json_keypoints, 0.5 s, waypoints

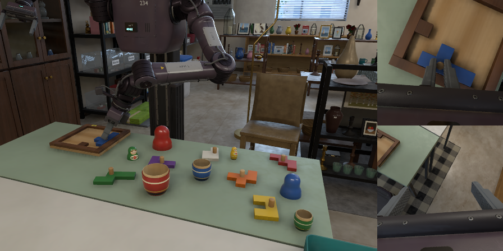R 302 -511 391, 64 22 -73, 54 -81 23, 110. L 457 30 42, 18 -46 -87, -93 -36 0, 13. Base. Camera 1236 663 446, -87 -34 -36, -37 93 0
{"right": {"points": [225.1, -537.5, 478.6, 267.5, -458.0, 376.1, 337.3, -563.7, 405.4]}, "left": {"points": [435.2, 85.0, 146.3, 441.8, 23.7, 42.0, 472.2, 35.6, 42.1]}, "base": [0.0, 0.0, 0.000]}

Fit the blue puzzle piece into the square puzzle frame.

{"right": {"points": [225.0, -537.3, 478.6, 267.5, -457.9, 376.0, 337.2, -563.5, 405.5]}, "left": {"points": [435.1, 86.2, 145.7, 436.3, 22.7, 41.4, 477.7, 38.9, 41.5]}, "base": [-0.1, -0.1, 0.000]}
